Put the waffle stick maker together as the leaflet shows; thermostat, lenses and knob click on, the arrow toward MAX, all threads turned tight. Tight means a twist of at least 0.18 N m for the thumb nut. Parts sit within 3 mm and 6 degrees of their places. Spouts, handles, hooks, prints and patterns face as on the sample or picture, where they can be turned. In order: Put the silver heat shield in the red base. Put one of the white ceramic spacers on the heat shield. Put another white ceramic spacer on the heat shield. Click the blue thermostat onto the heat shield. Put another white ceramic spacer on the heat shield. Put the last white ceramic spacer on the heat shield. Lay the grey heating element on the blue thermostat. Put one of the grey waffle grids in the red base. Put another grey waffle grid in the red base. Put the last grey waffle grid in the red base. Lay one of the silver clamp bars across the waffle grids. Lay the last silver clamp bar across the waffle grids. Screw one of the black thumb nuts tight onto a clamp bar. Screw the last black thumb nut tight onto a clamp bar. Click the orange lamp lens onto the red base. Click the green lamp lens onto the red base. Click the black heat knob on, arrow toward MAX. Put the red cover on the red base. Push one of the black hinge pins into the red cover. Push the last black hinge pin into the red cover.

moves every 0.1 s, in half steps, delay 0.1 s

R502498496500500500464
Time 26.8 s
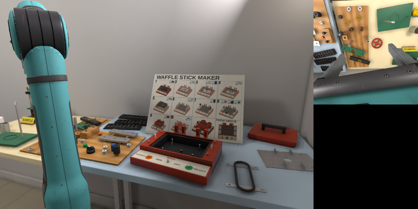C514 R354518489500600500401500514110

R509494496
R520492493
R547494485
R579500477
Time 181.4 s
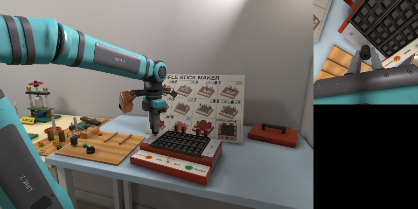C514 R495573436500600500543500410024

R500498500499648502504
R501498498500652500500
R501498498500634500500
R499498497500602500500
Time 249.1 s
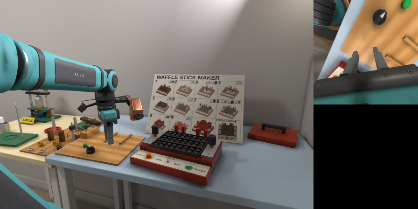C514 R447580427501600500455501590037

R384510562501510503500
R384514562501512503500
R391518557501510503500
R408524547501510503500
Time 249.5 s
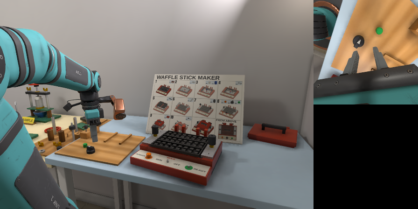C514 R429582437501600500461501592037

R435526531
R464524516
R484516505
R495508502
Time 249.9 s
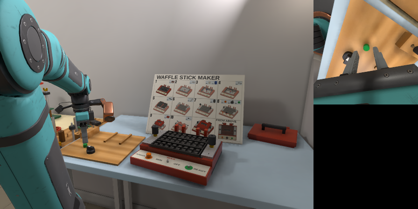C514 R421586441500600500463500593037

hold
hold
hold
R501508498
R501520498
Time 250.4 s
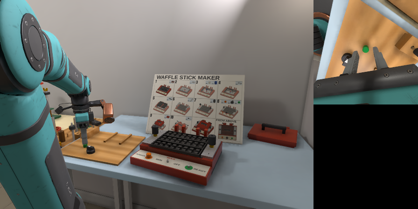C514 R421587441500600500463500593037

R501528498
R498530499
R498520499
hold
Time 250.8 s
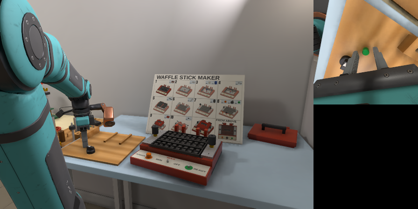C514 R421591441500600500463500593037

hold
hold
R501498498501500498463
hold
hold
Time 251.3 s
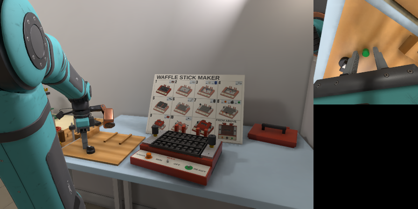C514 R421592441500600500463500593022

hold
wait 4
R500486500
R504470497
R523446487
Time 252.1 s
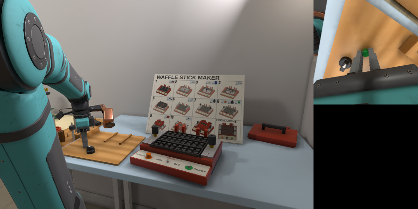C514 R421591441500600500463500593016

R548432471
R580432455
R605444441
R615464436
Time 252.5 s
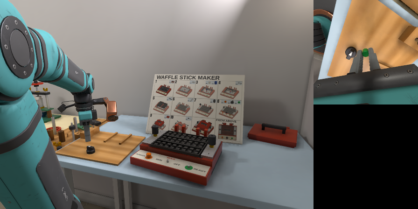C514 R429581437500600500463499593016

R618480435
R612490438
R608496441
R604498443
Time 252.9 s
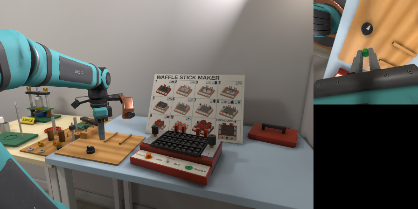C514 R447578427499600501463499593016

R602500444
R601500446
R601500446
R602500447
